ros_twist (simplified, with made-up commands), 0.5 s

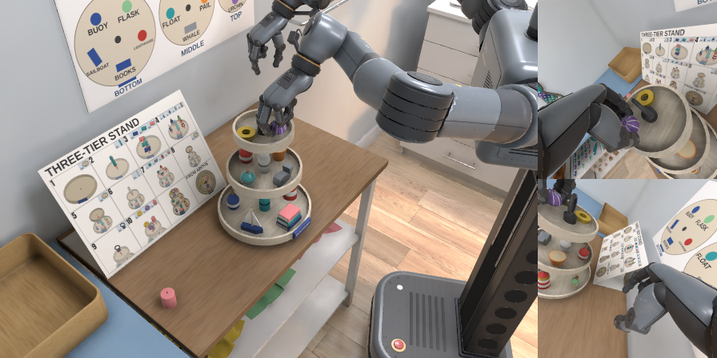R 650 -127 304, 0 0 -100, 76 65 0, 27, tips 17 16 123, 26 76 125, 6 44 74, -13 40 66. L 564 141 314, 0 0 -100, -64 -77 0, 32, tips 17 -22 124, 26 -69 125, 6 -70 125, -14 -43 56. Base. Camera 393 1017 970, 16 -72 -68, -98 -21 0

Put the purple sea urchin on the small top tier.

right_twist: {linear: {x: 0.000, y: 0.000, z: 0.000}, angular: {x: 0.00, y: 0.00, z: 0.00}}
right_gripper: {position: 0.027}
right_thumb: {thumb_x: 0.000, thumb_y: 0.000, thumb_z: 0.000}
right_index: {index_x: 0.000, index_y: 0.000, index_z: 0.000}
right_middle: {middle_x: 0.000, middle_y: 0.000, middle_z: 0.000}
right_ring: {ring_x: 0.000, ring_y: 0.000, ring_z: 0.000}
left_twist: {linear: {x: 0.001, y: 0.000, z: -0.037}, angular: {x: 0.00, y: 0.00, z: 0.00}}
left_gripper: {position: 0.017}
left_thumb: {thumb_x: 0.000, thumb_y: 0.000, thumb_z: 0.000}
left_index: {index_x: 0.000, index_y: 0.000, index_z: 0.000}
left_middle: {middle_x: 0.000, middle_y: 0.000, middle_z: 0.000}
left_ring: {ring_x: 0.000, ring_y: 0.000, ring_z: 0.000}
cmd_vel: {linear: {x: 0.000, y: 0.000}, angular: {z: 0.000}}
